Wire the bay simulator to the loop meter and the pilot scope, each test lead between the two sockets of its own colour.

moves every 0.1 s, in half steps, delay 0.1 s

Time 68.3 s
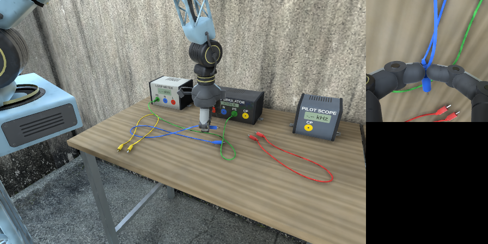C528 R515609438502600503519496598001t500485658i530608669m500509660r470608669e473435411

R518500542495426496500
R516502543497426495500e508512514
R516502543498426494500
R516502543498426494500
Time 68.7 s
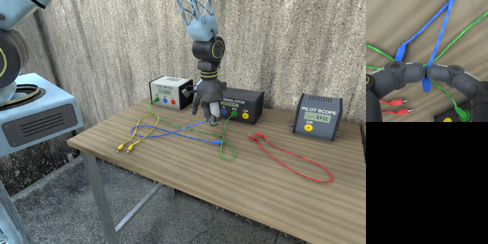C528 R519609448503600501462500592001t500485658i530608669m500510660r470608670e475438413

R516502540498426494500
R518504542498428494500
R521510546500440493500
R523524550501458494500
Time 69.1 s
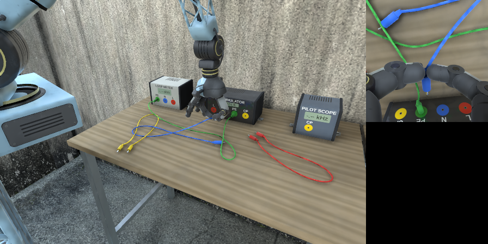C528 R522610456506600501425504566001t500485658i530608669m500510660r470608670e478441413

R525532549500476497500
R524534540
R516524526502498499500
hold
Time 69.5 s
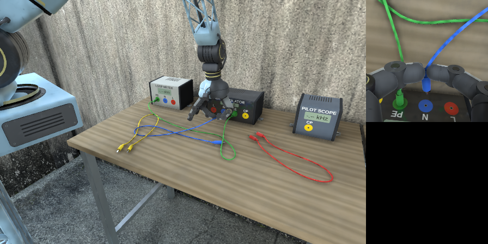C528 R527616466507600502413505549001t500485658i530608669m500510660r470608670e483449417

R502500503
hold
R500500500500500500500
R501500502
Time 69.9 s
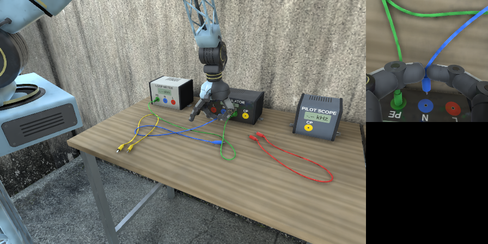C528 R528617467508600503413505549001t500485658i530608669m500510660r470608670e483449418

R507500513
R513500525
R518500532
R517500530
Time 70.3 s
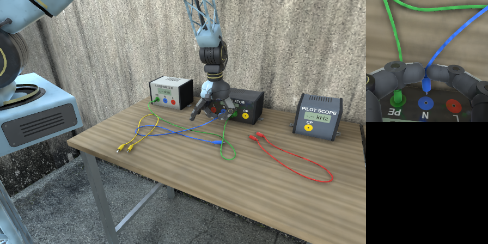C528 R530617470508600503413505549001t500485658i530608669m500510660r470608670e484451419

R511502522
R508504514
R504508509
R505508507
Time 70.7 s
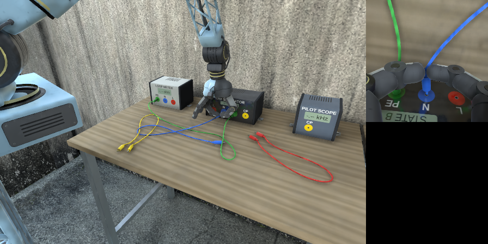C528 R532617474508600503413505549001t500485658i530608669m500510660r470608670e485453420

R505506507
R505502507
R502500506500496500500
R499498506500494500500i500499500r500499500
